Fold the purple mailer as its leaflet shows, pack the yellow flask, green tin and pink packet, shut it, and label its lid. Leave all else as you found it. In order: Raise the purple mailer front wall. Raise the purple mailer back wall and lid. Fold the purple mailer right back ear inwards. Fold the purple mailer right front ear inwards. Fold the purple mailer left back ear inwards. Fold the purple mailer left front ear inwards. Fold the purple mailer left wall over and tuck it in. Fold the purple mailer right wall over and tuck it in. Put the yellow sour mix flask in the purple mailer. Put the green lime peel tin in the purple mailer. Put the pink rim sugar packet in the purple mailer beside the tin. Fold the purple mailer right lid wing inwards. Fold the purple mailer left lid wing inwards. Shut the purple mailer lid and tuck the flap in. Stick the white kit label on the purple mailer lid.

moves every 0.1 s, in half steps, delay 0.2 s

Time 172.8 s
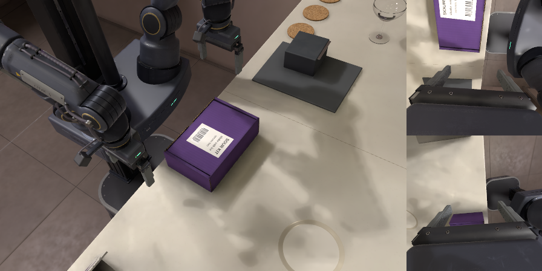C553 R439694375500600500421500561110e375608411 L496686456500600500420500560110e483612532

hold
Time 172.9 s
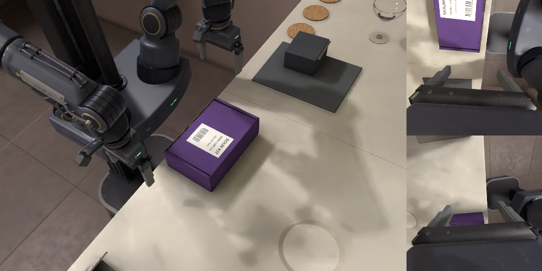C553 R439694375500600500421500561110e375608411 L496686456500600500420500560110e483612532

done
